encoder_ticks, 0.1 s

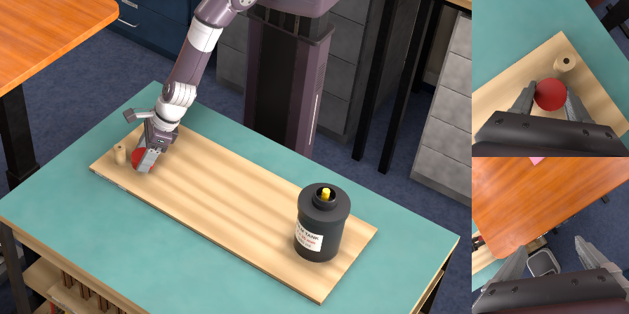R joints 70 -1 29 120 45 29 93, 239 -464 1184, 38 -6 -92, -37 -92 -9, 94. L joints -18 62 56 36 70 12 84, 514 -5 852, 28 -29 -92, -73 -69 0, 55. Torso joints 895. Base. Camera 1538 908 2212, -60 -38 -70, -57 82 5
2850,2035,2379,3410,2563,2373,3106,94,1843,2754,2689,2459,2839,2182,3008,55,895,0,0,2048

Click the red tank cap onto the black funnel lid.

2851,2034,2379,3411,2563,2374,3104,94,1845,2710,2708,2485,2839,2182,3008,44,895,0,0,2048
